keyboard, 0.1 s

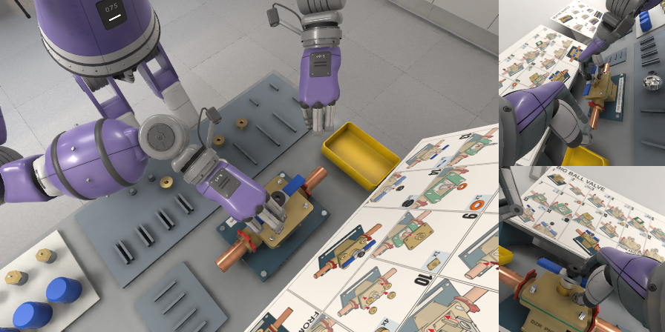R 24 504 170, 43 89 -17, 64 -43 -64, 28, tips 15 25 125, 23 69 125, 6 68 125, -10 40 66. L 110 459 339, 14 98 -15, 12 13 98, 15, tips 21 -24 117, 17 -47 124, 5 -60 102, -12 -54 96. Base. Camera 605, -2 88 48, 100 2 0

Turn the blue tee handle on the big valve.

R> f2 L> z8 thumb 0 2 1 middle 0 -2 1 ring 0 -1 1
